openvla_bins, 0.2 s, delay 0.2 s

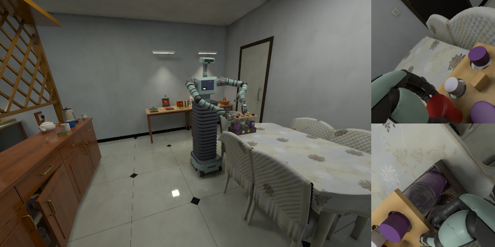R 569 -72 1627, 95 -14 30, 4 95 32, 2, tips 12 31 105, 17 45 106, 2 46 105. L 697 -144 1644, 4 95 32, -22 -30 93, 32, tips 13 -18 104, 19 -62 105, 3 -62 105. Base. Camera 675, -4 -95 -31

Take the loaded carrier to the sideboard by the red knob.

128 128 128 128 128 128 0 128 128 128 128 128 128 128 128 128 128 128 128 129 151 136 51 128 128 128 128 128 128 128 128 128 128 128 128
